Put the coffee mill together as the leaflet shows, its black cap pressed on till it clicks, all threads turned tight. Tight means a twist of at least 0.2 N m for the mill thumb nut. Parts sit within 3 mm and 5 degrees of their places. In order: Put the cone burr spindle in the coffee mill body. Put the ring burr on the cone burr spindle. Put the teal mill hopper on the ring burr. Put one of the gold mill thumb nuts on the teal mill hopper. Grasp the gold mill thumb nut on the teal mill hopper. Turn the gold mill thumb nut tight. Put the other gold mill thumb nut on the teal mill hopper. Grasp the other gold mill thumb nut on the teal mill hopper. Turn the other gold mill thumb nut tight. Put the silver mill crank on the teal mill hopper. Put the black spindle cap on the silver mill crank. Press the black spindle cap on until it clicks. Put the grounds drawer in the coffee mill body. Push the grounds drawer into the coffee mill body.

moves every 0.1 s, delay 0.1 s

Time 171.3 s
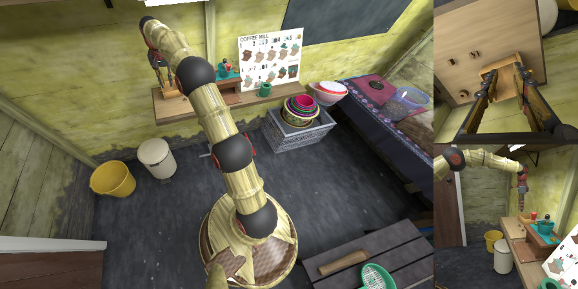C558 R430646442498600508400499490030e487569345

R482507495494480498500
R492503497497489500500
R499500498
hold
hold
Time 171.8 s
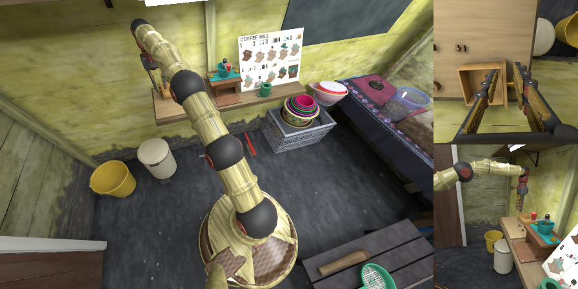C558 R423649440500600500406500465030e480583351

hold
hold
R503499500
R504499500
hold
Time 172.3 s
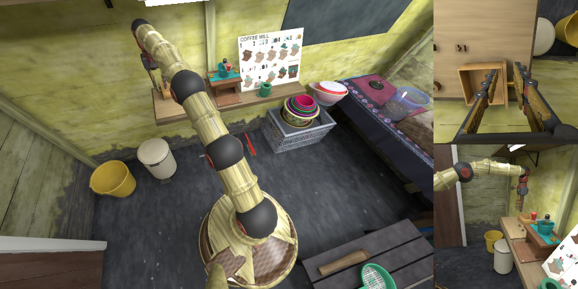C558 R424650441500600500406500466030e480583351

hold
hold
B501500500
B507498500
B515495500
B522493500
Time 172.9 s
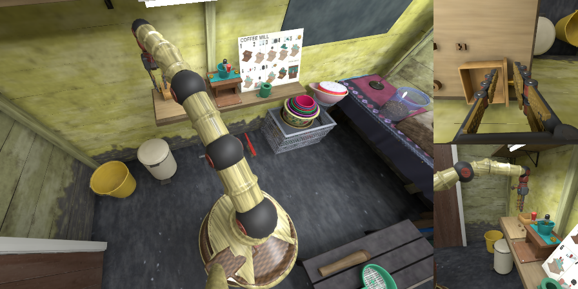C558 R424649442500600500406500466030e480583352

B524493500
B521494500
B514495500
B507498500
hold
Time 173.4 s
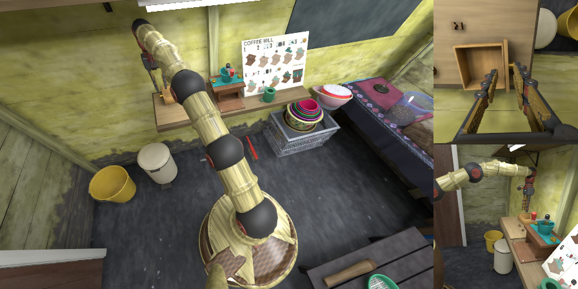C558 R424650441500600500406500466030e481582350

hold
hold
hold
hold
hold
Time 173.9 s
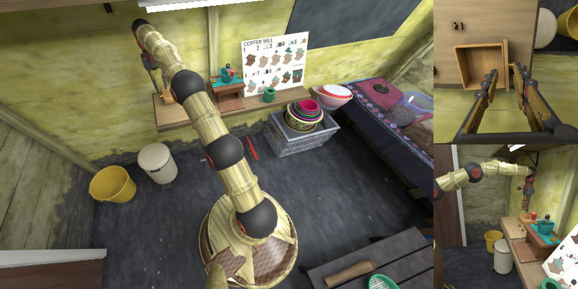C558 R424650441500600500406500466030e480583351

R502499498
R502505498
R502511499
R502515499
R502515499
R502511499
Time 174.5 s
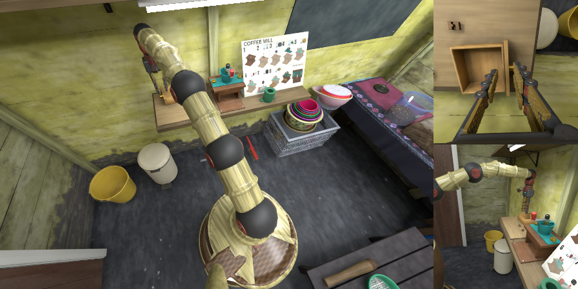C558 R424654441500600500406500466030e480583351

R502507499
R501502499501499500500
hold
hold
hold
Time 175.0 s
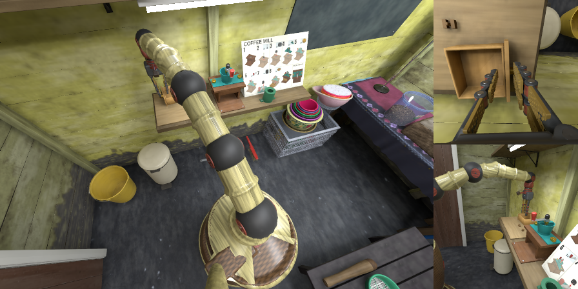C558 R424658441500600501406500465030e480582351

R502499499500500500470
hold
hold
hold
hold
hold
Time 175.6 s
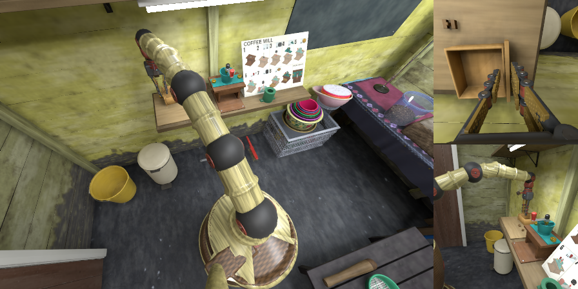C558 R424659441500600501406500465017e480582351

hold
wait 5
R501498499
hold
hold
R502489497
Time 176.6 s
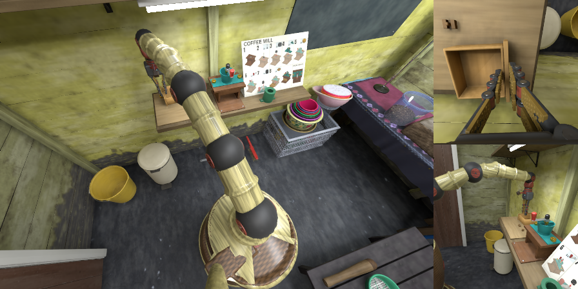C558 R424659441500600501406500465012e480583351

R505480495500499500500
R514477486500496501500
R525483477500492500500
R533487468500490500500
R537492464499488500500
